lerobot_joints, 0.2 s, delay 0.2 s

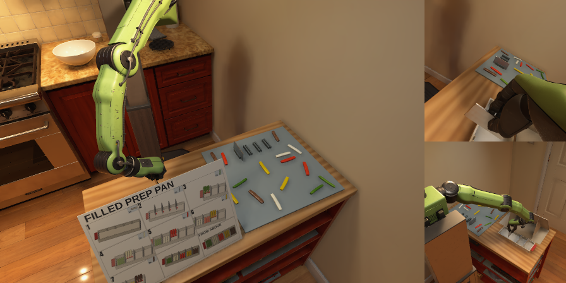R joints -64 50 37 72 45, -90 -553 123, 1 16 -99, 98 20 4, 0, tips 14 39 124, 23 53 125, 6 53 125, -10 43 56. Torso joints 905. Base. Camera -39 -1146 830, 20 69 -69, 96 -28 -1
{"j1.pos": -64.5, "j2.pos": 50.4, "j3.pos": 36.7, "j4.pos": 72.3, "j5.pos": 44.9, "grip.pos": 0, "thumb_x.pos": 14.1, "thumb_y.pos": 38.9, "thumb_z.pos": 124.0, "index_x.pos": 23.4, "index_y.pos": 52.6, "index_z.pos": 125.4, "middle_x.pos": 6.1, "middle_y.pos": 53.1, "middle_z.pos": 125.4, "ring_x.pos": -9.8, "ring_y.pos": 43.1, "ring_z.pos": 56.1, "t1.pos": 905.2, "forward.pos": 0.0, "left.pos": 0.0, "turn_left.pos": 0.0}

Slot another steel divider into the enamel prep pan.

{"j1.pos": -58.6, "j2.pos": 49.2, "j3.pos": 26.9, "j4.pos": 76.0, "j5.pos": 44.1, "grip.pos": 0, "thumb_x.pos": 14.7, "thumb_y.pos": 47.3, "thumb_z.pos": 121.2, "index_x.pos": 22.5, "index_y.pos": 48.3, "index_z.pos": 123.6, "middle_x.pos": 5.6, "middle_y.pos": 49.4, "middle_z.pos": 123.4, "ring_x.pos": -9.8, "ring_y.pos": 43.2, "ring_z.pos": 56.0, "t1.pos": 905.2, "forward.pos": 0.0, "left.pos": 0.0, "turn_left.pos": 0.0}
